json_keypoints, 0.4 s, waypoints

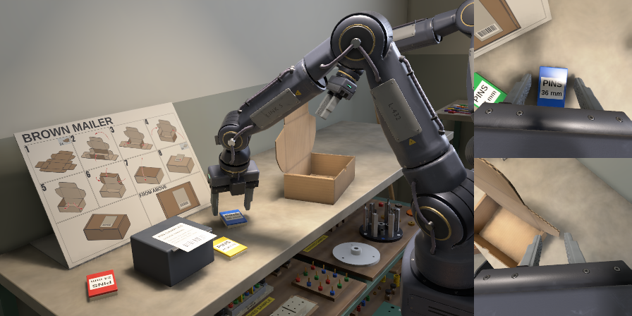R 530 -196 1033, 39 43 -81, 74 -67 0, 36. L 540 251 884, 30 -21 -93, -57 -82 0, 70. Base. Camera -99 1005 1297, 61 -74 -28, -78 -62 -5
{"right": {"points": [482.6, -247.8, 1130.6, 509.1, -176.9, 1033.3, 550.9, -214.7, 1033.4]}, "left": {"points": [503.7, 277.2, 995.0, 514.2, 214.5, 883.6, 566.1, 288.4, 883.5]}, "base": [0.0, 0.0, 0.000]}

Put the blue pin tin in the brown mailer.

{"right": {"points": [482.6, -247.7, 1130.8, 509.0, -176.7, 1033.5, 550.8, -214.5, 1033.6]}, "left": {"points": [503.7, 278.0, 977.6, 514.7, 215.3, 866.2, 566.2, 289.5, 866.2]}}
